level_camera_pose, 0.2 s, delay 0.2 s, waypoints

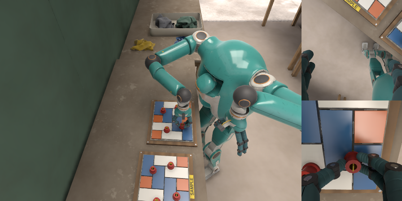R 130 942 707, 1 100 0, 100 -1 -4, 17, tips 0 -17 145, 12 16 146, -12 18 146. L 279 711 462, 0 100 0, -46 0 89, 126, tips 0 75 145, 12 -74 147, -12 -74 147. Base. Camera 995, -4 72 69, 100 5 0
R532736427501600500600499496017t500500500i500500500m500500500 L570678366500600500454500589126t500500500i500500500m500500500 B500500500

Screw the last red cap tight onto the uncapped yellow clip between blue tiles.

R533736427501600500563499423003t500512495i500490497m500489497
